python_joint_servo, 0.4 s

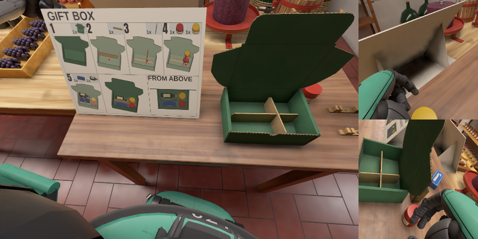R joints 85 54 -67 58 115 -92 -66, 550 -348 153, -17 4 -98, 28 96 -1, 17, tips 15 31 124, 24 63 125, 6 63 125, -10 40 66, -22 39 60. L joints 87 66 -90 52 139 -60 -31, 584 461 98, -8 -50 -86, -99 16 0, 46, tips 15 -5 125, 15 -88 126, 7 -44 75, -10 -40 66, -22 -39 60. Torso joints 228. Base. Head 17 51. Camera 131 23 462, 48 18 -86, 29 -95 -4
right.servo_j([1.489, 0.950, -1.171, 1.019, 2.005, -1.612, -1.144])
right.gripper.move(0.017)
right.move_thumb(0.015, 0.031, 0.124)
right.move_index(0.024, 0.063, 0.125)
right.move_middle(0.006, 0.063, 0.125)
right.move_ring(-0.010, 0.040, 0.066)
right.move_little(-0.022, 0.039, 0.060)
left.servo_j([1.526, 1.155, -1.577, 0.899, 2.422, -1.039, -0.540])
left.gripper.move(0.046)
left.move_thumb(0.015, -0.005, 0.125)
left.move_index(0.015, -0.088, 0.126)
left.move_middle(0.007, -0.044, 0.075)
left.move_ring(-0.010, -0.040, 0.066)
left.move_little(-0.022, -0.039, 0.060)
torso.move(0.228)
base.move(0.000, 0.000, 0.000)
head.move(0.301, 0.899)

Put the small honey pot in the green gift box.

right.servo_j([1.489, 0.949, -1.171, 1.018, 2.005, -1.612, -1.144])
right.move_thumb(0.015, 0.030, 0.124)
right.move_ring(-0.010, 0.040, 0.065)
right.move_little(-0.021, 0.039, 0.060)
left.servo_j([1.483, 1.141, -1.566, 0.882, 2.438, -1.017, -0.570])
left.gripper.move(0.045)
left.move_little(-0.021, -0.040, 0.059)
